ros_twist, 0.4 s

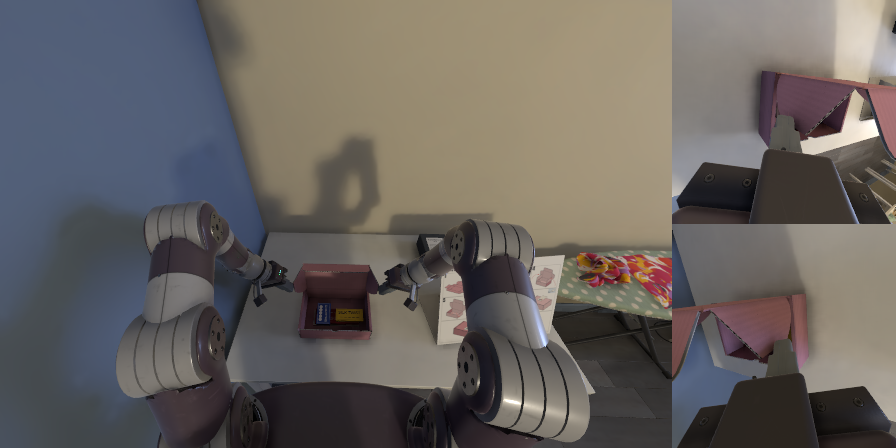R 441 -147 956, 16 47 -87, 8 -88 -46, 0. L 445 166 958, 16 -47 -87, -8 -88 47, 0. Base. Camera 25 1 1650, 73 1 -69, 2 -100 0

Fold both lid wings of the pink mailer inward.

right_twist: {linear: {x: 0.125, y: 0.010, z: 0.040}, angular: {x: 0.01, y: 0.00, z: -0.13}}
right_gripper: {position: 0.000}
left_twist: {linear: {x: 0.124, y: -0.010, z: 0.039}, angular: {x: -0.01, y: 0.01, z: 0.14}}
left_gripper: {position: 0.000}
cmd_vel: {linear: {x: 0.000, y: 0.000}, angular: {z: 0.000}}
